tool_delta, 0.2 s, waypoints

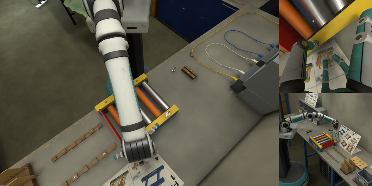R -31 613 31, -1 100 3, 58 3 -81, 52, tips 0 -42 149, 112 -36 130, 18 24 146, -17 25 147, -111 -36 131. Camera 721, -6 90 44, 100 7 0

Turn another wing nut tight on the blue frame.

R493508498497499498484t500533488i502499498m500500500r500500499l497499497
